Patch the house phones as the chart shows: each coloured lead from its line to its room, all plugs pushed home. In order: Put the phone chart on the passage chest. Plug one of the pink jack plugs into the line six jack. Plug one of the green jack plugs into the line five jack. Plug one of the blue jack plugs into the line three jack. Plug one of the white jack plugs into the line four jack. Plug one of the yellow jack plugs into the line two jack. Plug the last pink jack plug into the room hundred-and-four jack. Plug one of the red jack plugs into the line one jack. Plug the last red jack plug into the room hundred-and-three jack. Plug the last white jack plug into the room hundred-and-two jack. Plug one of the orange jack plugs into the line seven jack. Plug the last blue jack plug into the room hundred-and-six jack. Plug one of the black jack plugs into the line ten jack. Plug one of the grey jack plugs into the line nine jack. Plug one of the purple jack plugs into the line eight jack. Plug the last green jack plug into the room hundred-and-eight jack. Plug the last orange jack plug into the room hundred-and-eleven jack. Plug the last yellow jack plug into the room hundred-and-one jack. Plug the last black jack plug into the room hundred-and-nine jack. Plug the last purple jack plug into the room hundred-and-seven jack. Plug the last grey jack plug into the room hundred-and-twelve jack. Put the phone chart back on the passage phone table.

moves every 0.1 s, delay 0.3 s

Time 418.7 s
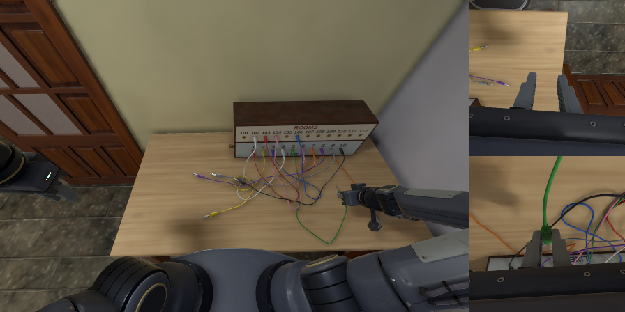C552 R604668336495587550401500490013e604551266 L403600294500599511400499504028e412549210 E500552

R486473555501503500500
R486473555501503500500
R489480549500503499500
R491489542
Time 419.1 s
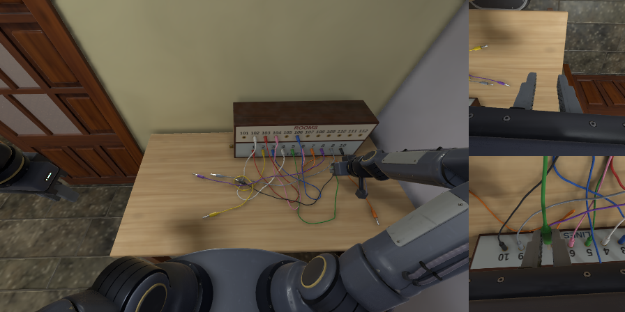C552 R599659356496587550400500494013e595547277 L403600294500599511400499504028e412549210 E500552

R495500534501501500500
R498506527
R499506516
R499502506
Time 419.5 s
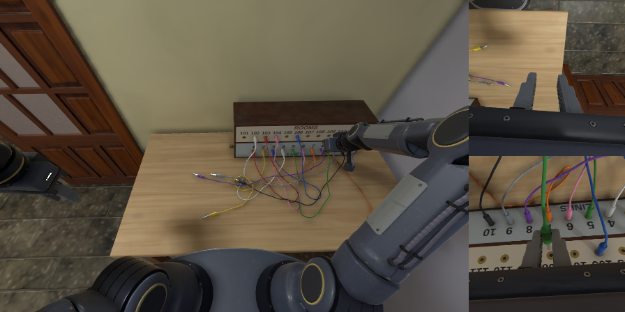C552 R595652377499587550400500497013e585548291 L403600294500599511400499504028e412549210 E500552

hold
hold
hold
hold
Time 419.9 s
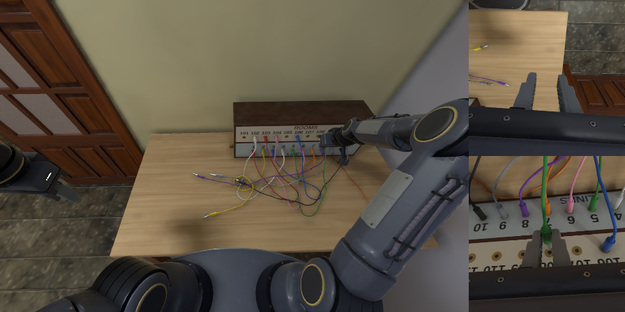C552 R594654381499586550400500497013e584551295 L403600294500599511400499504028e412549210 E500552

hold
R501499499
hold
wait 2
R499499502
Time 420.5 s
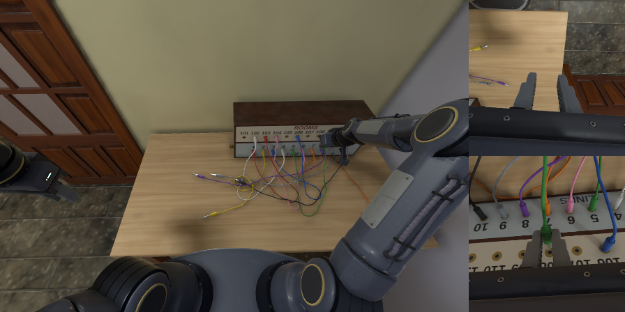C552 R595654381499586550400500497013e585551295 L403600294500599511400499504028e412549210 E500552

R499499505
R499499507
R500499506
R500499505
R500499504
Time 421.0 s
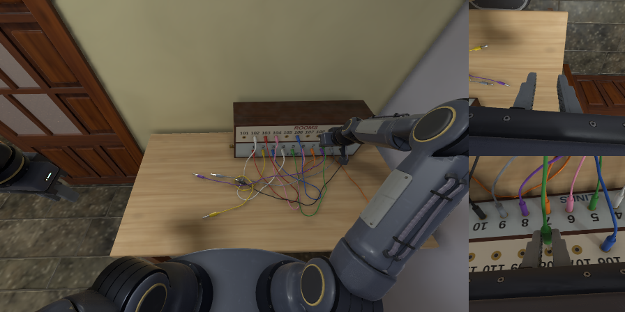C552 R594654383499586551400500497013e584551296 L403600294500599511400499504028e412549210 E500552

R499500504
R500499504
hold
R500499500
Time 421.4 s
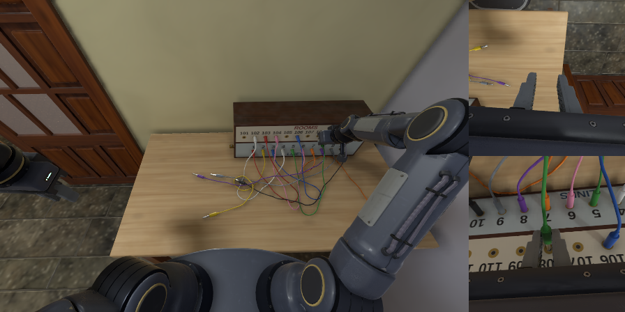C552 R594654385499586550400500497013e584552297 L403600294500599511400499504028e412549210 E500552

hold
hold
hold
R500499503
R500499507
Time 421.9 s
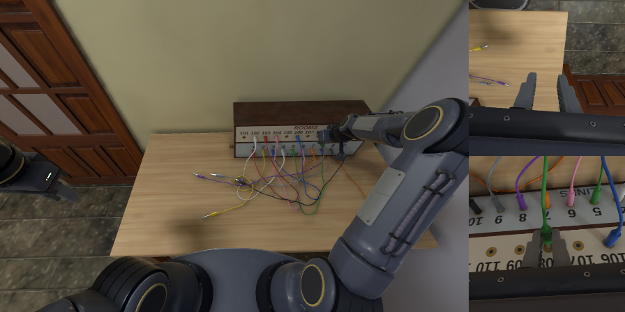C552 R594654386499586550400500497013e584553298 L403600294500599511400499504028e412549210 E500552

R500499510
R500498512
R500499514
R500499513
R500498515
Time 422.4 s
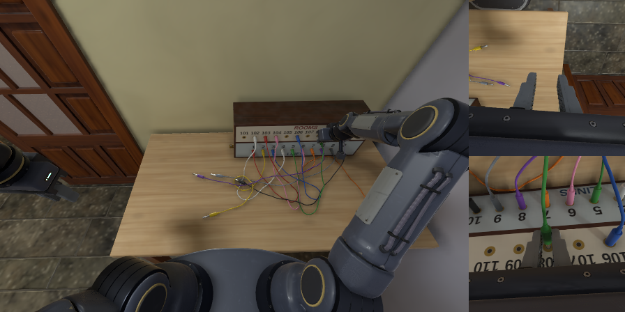C552 R594654388498587550400500497013e583554300 L403600294500599511400499504028e412549210 E500552

R500498517
R500498513
R500498511
hold
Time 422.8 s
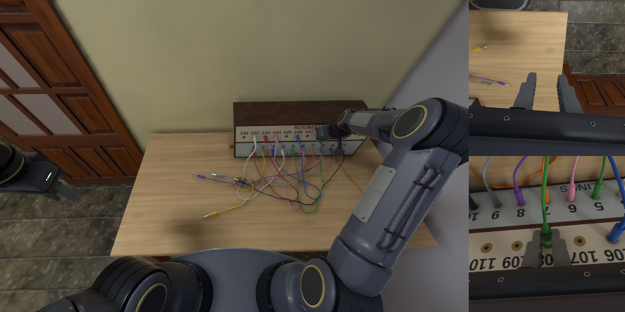C552 R594654392498587549400500497013e582555303 L403600294500599511400499504028e412549211 E500552

hold
hold
R500498507
R500499503
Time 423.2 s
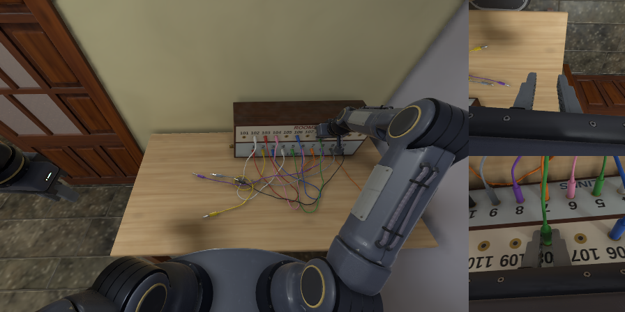C552 R594654393498588548400500497013e582556304 L403600294500599511400500504028e412549211 E500552

R500499501
R500499500502500500516
R500499500
hold
hold
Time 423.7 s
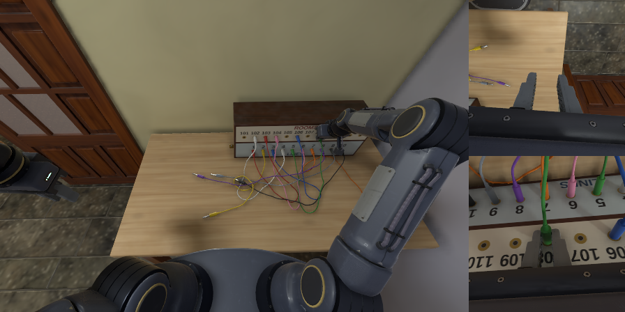C552 R594654392499587550400500497013e582555302 L403600294500599511400499504028e412549210 E500552

hold
hold
R500499498
R500497497
R502490490500502500500
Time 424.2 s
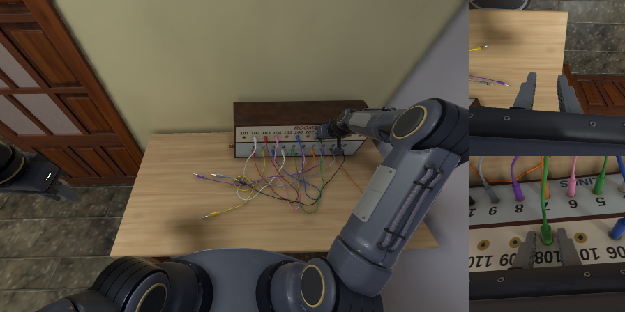C552 R594654392498586550400500497029e582555302 L403600294500599511400499504028e412549210 E500552

R504483481499505500500
R511482476499515500500
R517487474498525500500
R522496477497533501500
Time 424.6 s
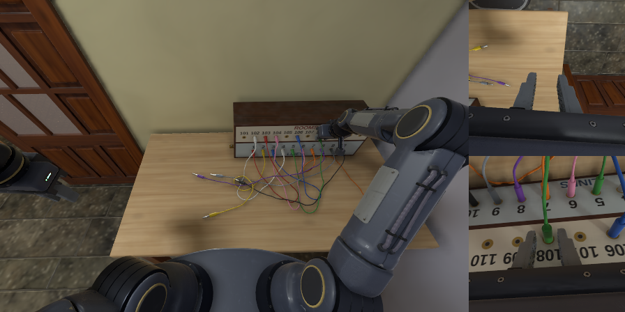C552 R595651389500587550400500500029e581552299 L403600294500599511400499504028e412549210 E500552

R524501479497537501500
R526504479497540501500
R525503480497539501500
R525503480497539502500
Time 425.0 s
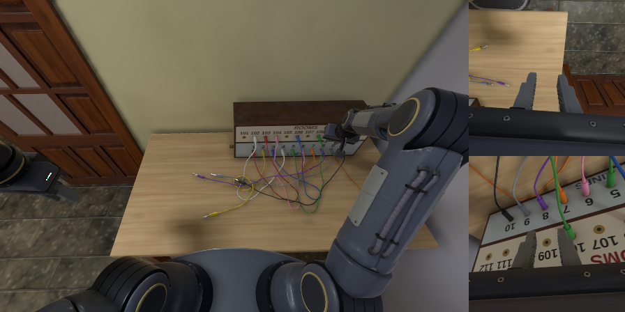C552 R602648380516588544407499536029e573547297 L403600294500599511400499504028e412549210 E500552

R524503479498539502500
R523504478498539502500
R522504478499539503500
R522504478499539503500
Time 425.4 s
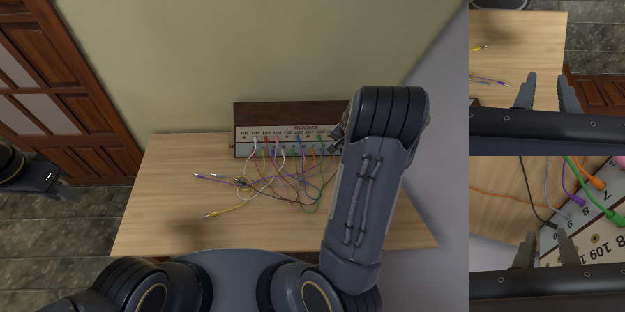C552 R613650371535591523445500584029e555551306 L403600294500599511400499504028e412549210 E500552

R523504478499539503500
R521504478500539503500
R520504479501538503500
R520504479501538503500
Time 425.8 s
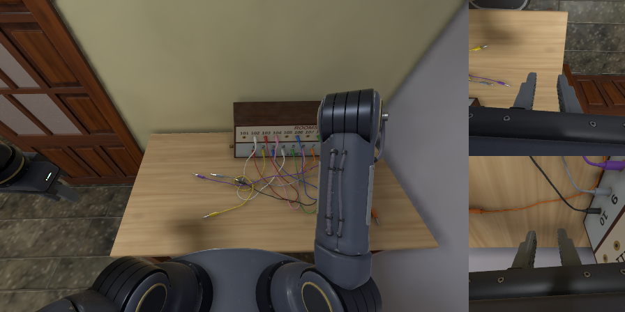C552 R622651362538592500499500600029e551559315 L403600294500599511400500504028e412549210 E500552

R520504479501538503500
R519504480502539503500
R519504480502539502500
R519504480503539502500e525520507
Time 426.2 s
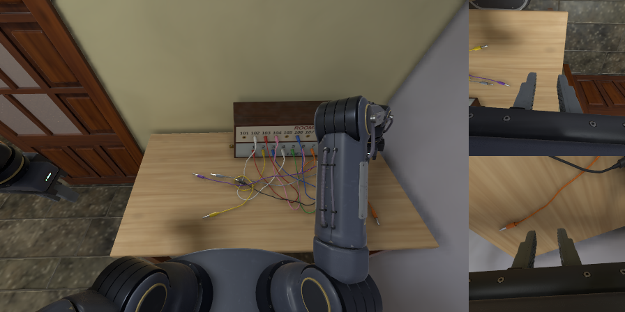C552 R630653355531594484545500589029e555565319 L403600294500599511400500504028e412549210 E500552

R519504481503539502500
R519504482503538501500
R518503482503537501500
R515503485503531500500
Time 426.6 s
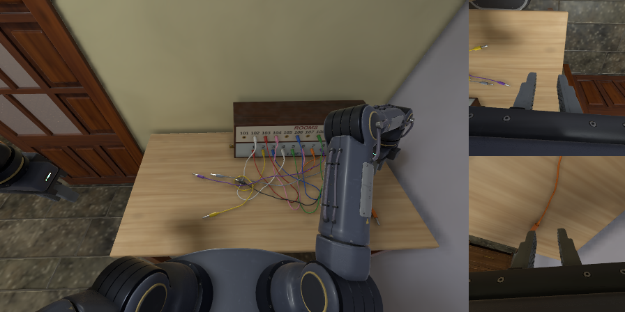C552 R637655347516595474586500552029e564573323 L403600294500599511400500504028e412549210 E500552

R511502489502524500500
R506501494501514500500
hold
hold
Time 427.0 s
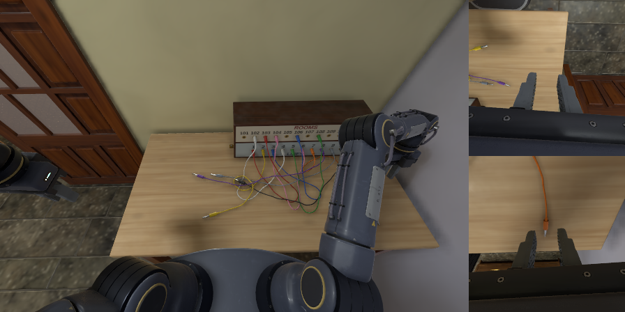C552 R644656341501596473600500502029e577579322 L403600294500599511400499504028e412549210 E500552

hold
hold
R499507491498500500500
R498517482495500500500
R498526473491501500500
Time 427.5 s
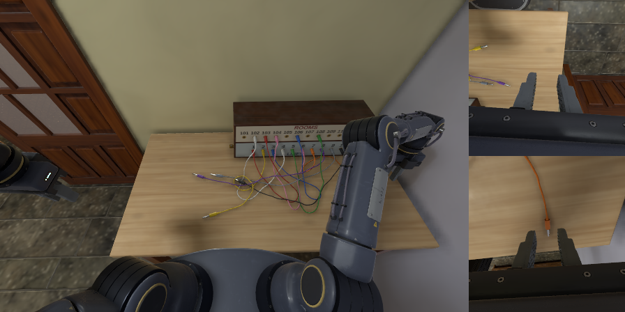C552 R645656340499596474600500498029e578580322 L403600294500599511400499504028e412549210 E500552

R498530468489501500500
R499532465488501501500
R498533466489501501500
R498533473491501500500e501529509
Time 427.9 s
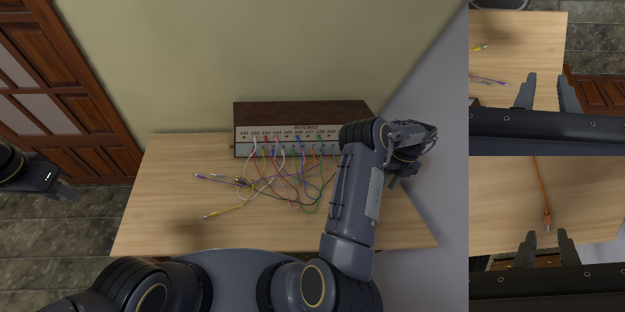C552 R644664333499594465600500497029e577582324 L403600294500599511400499504028e412549210 E500552

R498533481493500500500e501527507
R500530489e502522504
R500524496499500500500
R500521498
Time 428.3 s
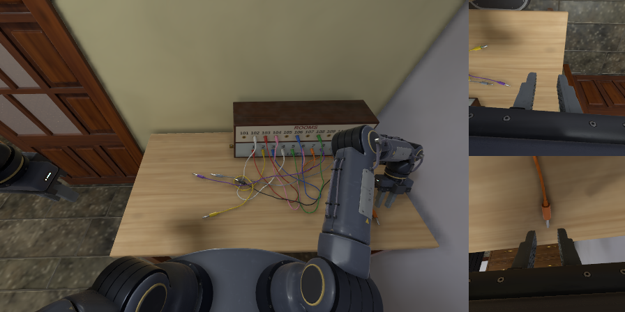C552 R644678321498588452600500495029e578592327 L403600294500599511400499504028e412549210 E500552

R499518500
R499511500
hold
hold
